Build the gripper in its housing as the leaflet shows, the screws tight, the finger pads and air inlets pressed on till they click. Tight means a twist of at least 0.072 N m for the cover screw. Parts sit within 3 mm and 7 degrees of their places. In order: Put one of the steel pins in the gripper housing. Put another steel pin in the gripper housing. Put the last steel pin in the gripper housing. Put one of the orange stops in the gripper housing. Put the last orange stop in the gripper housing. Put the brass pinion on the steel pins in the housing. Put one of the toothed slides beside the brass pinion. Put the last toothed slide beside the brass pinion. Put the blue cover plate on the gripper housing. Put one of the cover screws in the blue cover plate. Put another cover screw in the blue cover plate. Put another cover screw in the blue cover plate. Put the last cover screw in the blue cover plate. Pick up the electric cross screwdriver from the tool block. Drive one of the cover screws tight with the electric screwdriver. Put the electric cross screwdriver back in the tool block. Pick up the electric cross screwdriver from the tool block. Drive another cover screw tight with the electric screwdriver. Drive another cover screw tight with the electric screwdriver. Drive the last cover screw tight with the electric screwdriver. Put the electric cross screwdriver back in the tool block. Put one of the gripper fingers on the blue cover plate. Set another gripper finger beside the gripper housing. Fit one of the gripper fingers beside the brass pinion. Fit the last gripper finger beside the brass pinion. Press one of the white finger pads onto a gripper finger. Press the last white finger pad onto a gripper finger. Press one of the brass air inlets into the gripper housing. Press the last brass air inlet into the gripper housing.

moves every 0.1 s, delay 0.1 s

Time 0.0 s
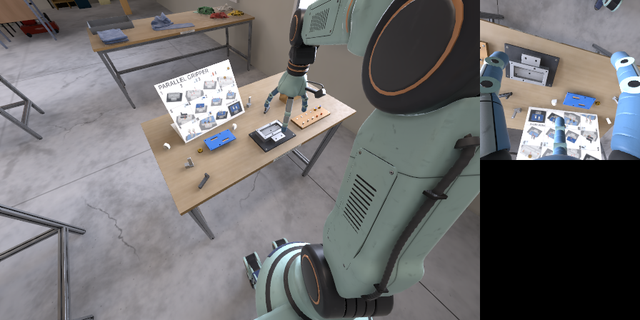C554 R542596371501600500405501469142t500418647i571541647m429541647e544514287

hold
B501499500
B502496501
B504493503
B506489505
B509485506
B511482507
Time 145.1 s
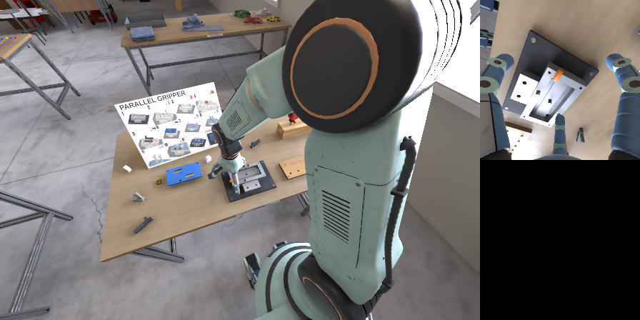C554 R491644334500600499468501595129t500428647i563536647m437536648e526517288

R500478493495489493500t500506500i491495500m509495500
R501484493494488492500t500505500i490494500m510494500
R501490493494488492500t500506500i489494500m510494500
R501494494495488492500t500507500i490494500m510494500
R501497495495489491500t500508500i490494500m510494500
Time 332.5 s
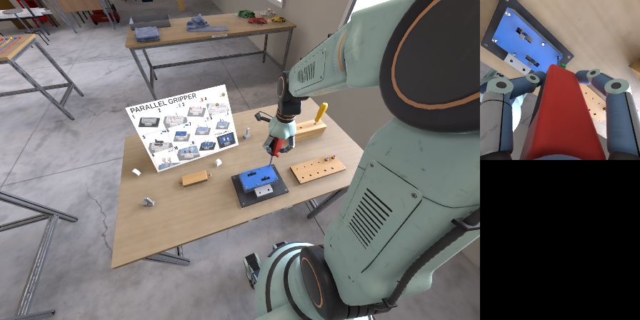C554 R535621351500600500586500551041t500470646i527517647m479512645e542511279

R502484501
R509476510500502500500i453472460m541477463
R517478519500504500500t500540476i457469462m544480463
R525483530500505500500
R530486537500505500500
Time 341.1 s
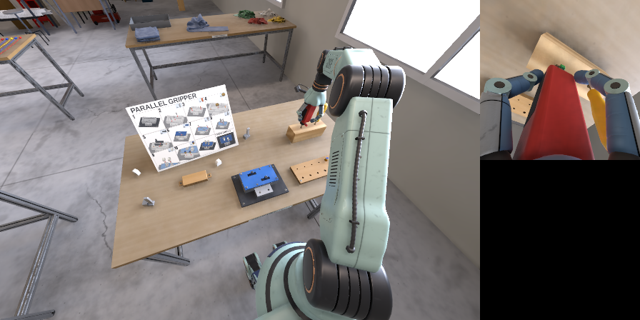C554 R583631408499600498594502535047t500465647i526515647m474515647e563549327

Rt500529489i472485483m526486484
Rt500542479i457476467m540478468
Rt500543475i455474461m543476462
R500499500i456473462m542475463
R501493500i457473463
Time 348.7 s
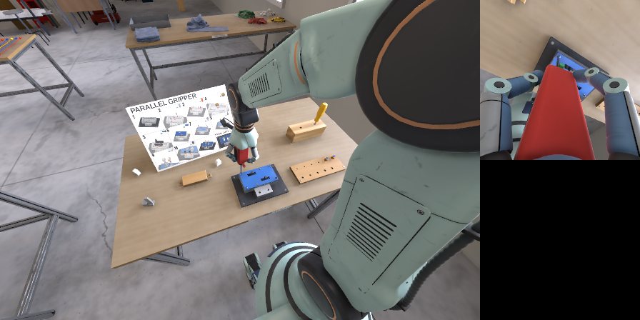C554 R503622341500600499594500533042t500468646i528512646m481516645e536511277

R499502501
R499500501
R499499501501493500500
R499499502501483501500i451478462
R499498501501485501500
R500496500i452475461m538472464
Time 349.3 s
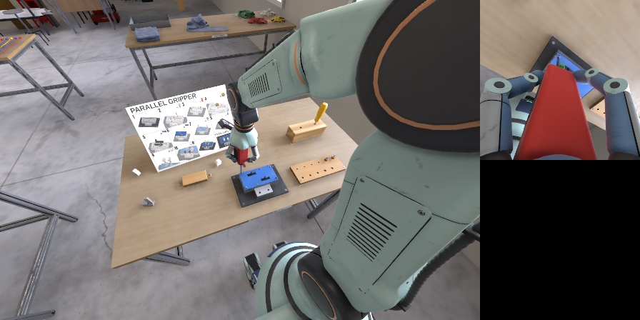C554 R503622341500600499588501548042t500468646i526515646m479513645e536511277

R500493499500500500500
R500490499
R502488495500503500500
R505487487500505501500
R509489477499508501500
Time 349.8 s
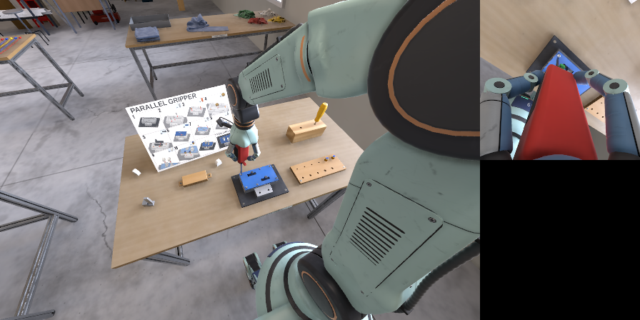C554 R503618340500600500587500549042t500468646i525515646m478513645e537510274

R512492469499512501500
R511495470500511501500
R509498477499509500500
R505503487499505500500
R502506495499502500500
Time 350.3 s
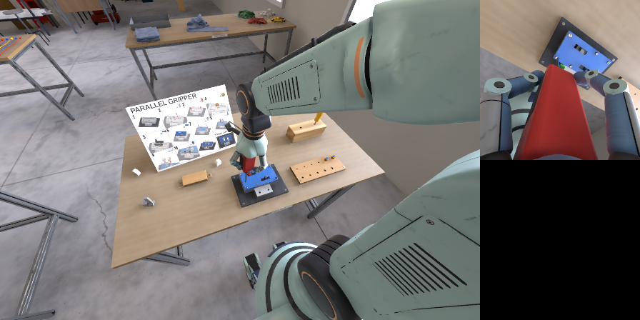C554 R508615326498600499595502531042t500468646i525515646m478513645e544506261

hold
R500501500
hold
hold
R500504501
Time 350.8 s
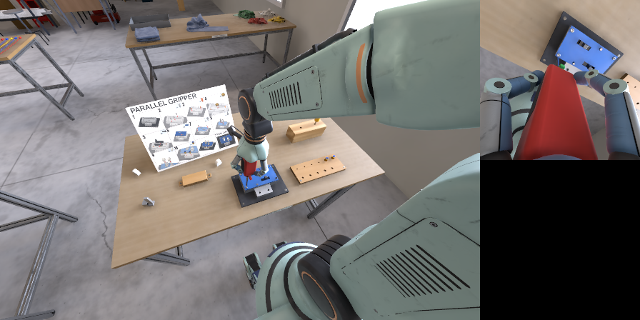C554 R509616325498600499595502531042t500468646i525515646m478513645e544507261

R500509502
R500510502
R500508501
R501508500i454474461m540473464
R501507500
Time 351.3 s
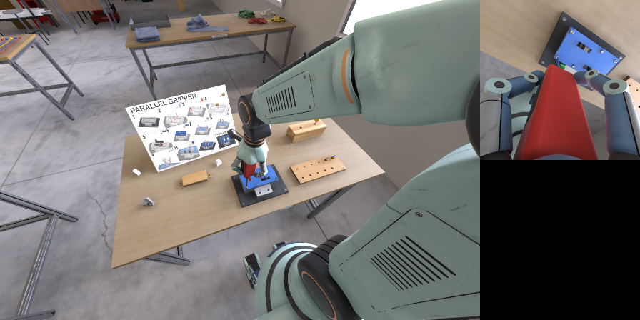C554 R509621325498600498595502531042t500468646i525515646m477513645e543507264

R501508500
Ri455473462m542476464
hold
hold
R500508500501500499500
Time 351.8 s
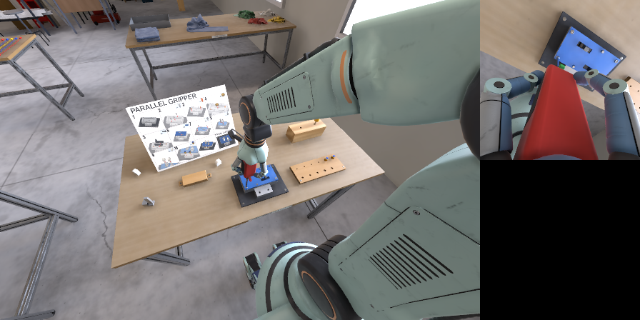C554 R509621326497600498595503531042t500468646i525515646m478514645e542507265

hold
hold
hold
hold
hold
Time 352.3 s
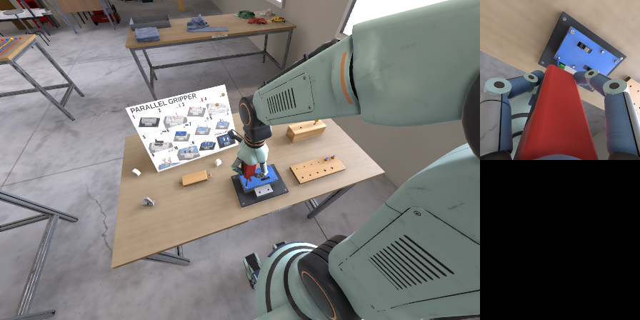C554 R509621325497600499595503531042t500468646i525515646m478514645e543507264

hold
hold
hold
hold
hold
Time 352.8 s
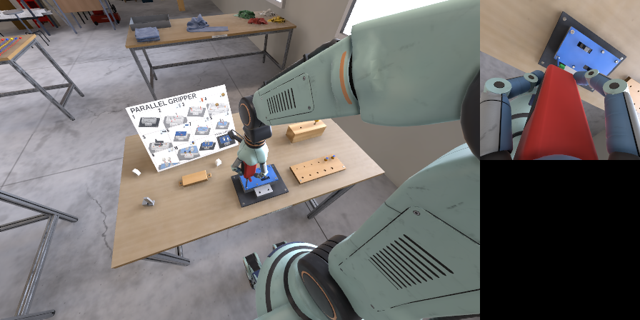C554 R509621325498600499595503531042t500468646i525515646m478514645e542507265

hold
hold
hold
hold
hold
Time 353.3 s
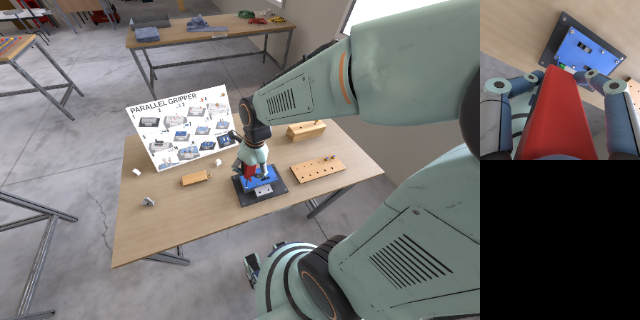C554 R509622325498600499595503531042t500468646i525515646m478514645e542507265

hold
hold
hold
R500504501
hold
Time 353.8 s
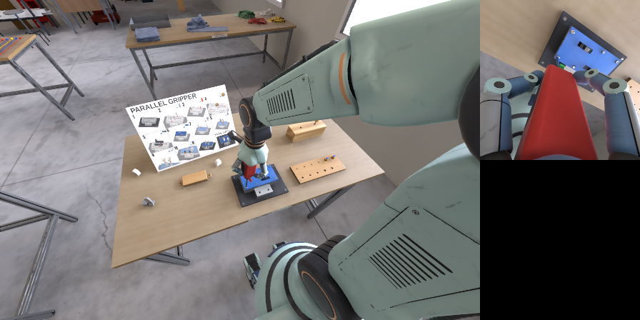C554 R509622325497600499595503532042t500468646i526514646m479515645e542507265

Ri453476462m539473464
hold
Ri450478461m537472465
hold
hold
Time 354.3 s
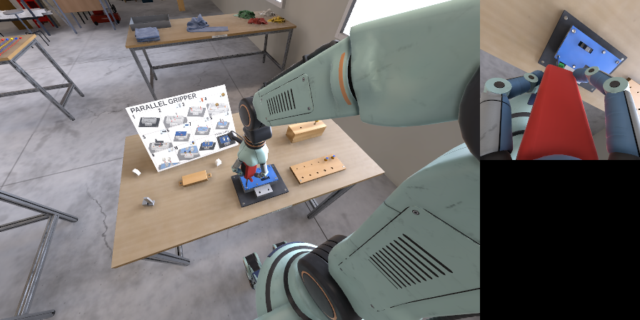C554 R509622325498600498594503533042t500468646i528512646m481515645e542507265

R499502502
R499500502501501500500i450479461m537472465
R498499502501491500500
R498499503501482500500
R499498502501487500500
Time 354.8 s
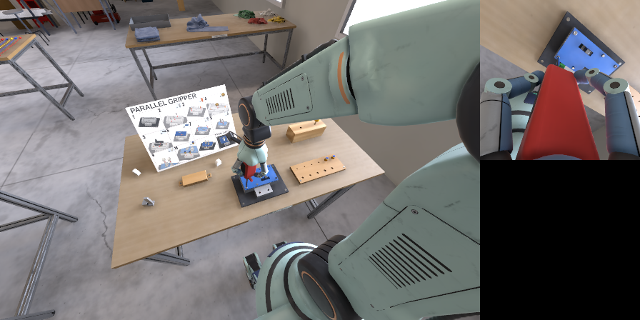C554 R509622325498600498588503547042t500468646i526515646m479513645e542507265

R500496501501496500500
R500492500
R502488500
R511486503500502500500i453475460m541475464
R521486506501504500500
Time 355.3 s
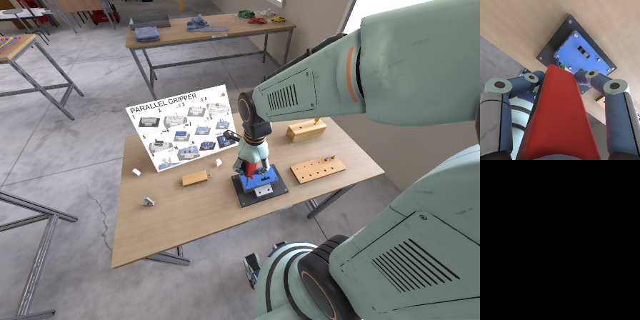C554 R510618326498600499587502550042t500469646i526516646m478513645e543507263

R533488510501506500500
R543491513501508500500
R546495515501509499500
R545498514501508499500
R539501512501507499500
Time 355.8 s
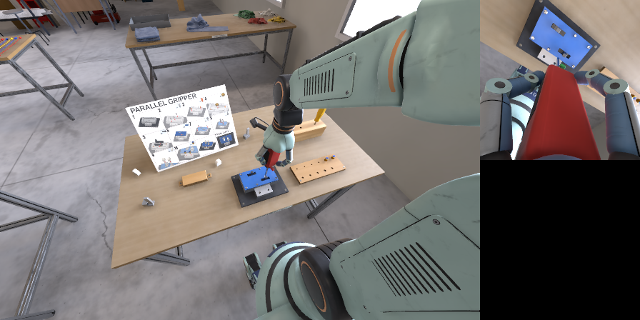C554 R530613332498600501593502538042t500469646i526516646m478513645e545506258

R531503509501505499500
R518506505500503499500
R507508502
hold
hold
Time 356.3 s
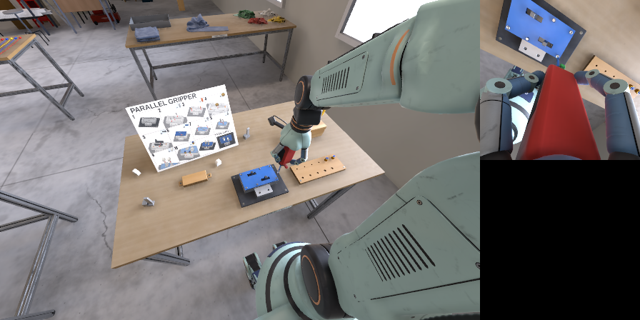C554 R542616335498600501595501531042t500469646i526516646m478513645e544507261

R500499500501500499500
hold
hold
R499504498
R498509496m541476464
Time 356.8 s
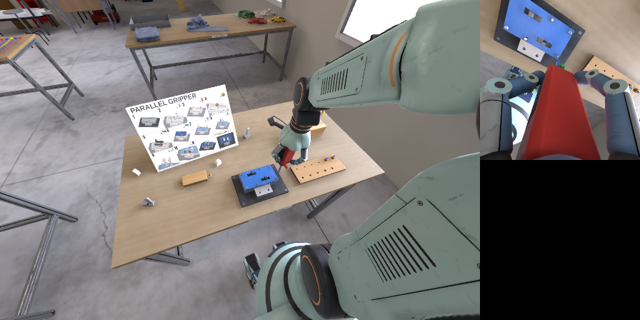C554 R542617335499600502595500531042t500469646i526516646m478513645e544507261

R498509497
R499508499
R501508500
R501508500
R501508500
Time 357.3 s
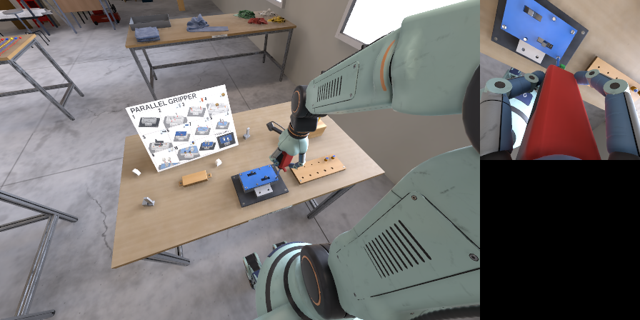C554 R541621335499600502595500531042t500469646i526516646m479514645e544507263

Ri454473462m541475464
hold
hold
hold
hold
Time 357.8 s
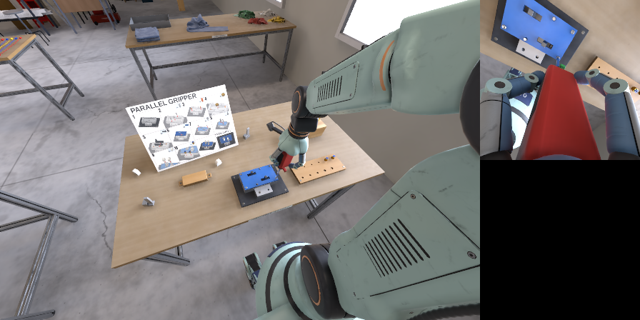C554 R541621335499600502595501531042t500469646i526515646m479514645e544507264

hold
hold
hold
hold
hold
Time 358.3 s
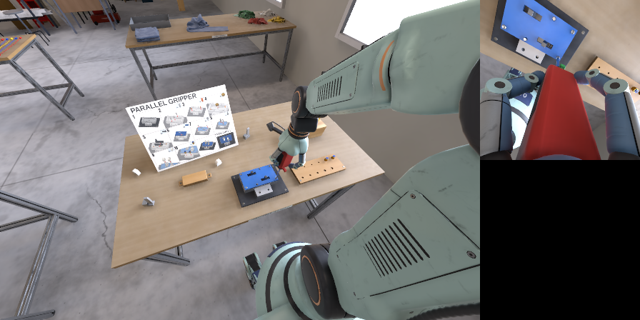C554 R541621335499600502595501531042t500469646i526515646m479514645e544507264

hold
hold
hold
hold
hold
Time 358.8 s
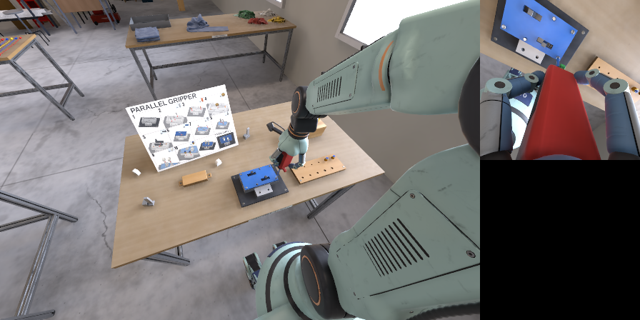C554 R541621335499600502595501531042t500469646i526515646m479514645e544507264

hold
hold
hold
hold
hold
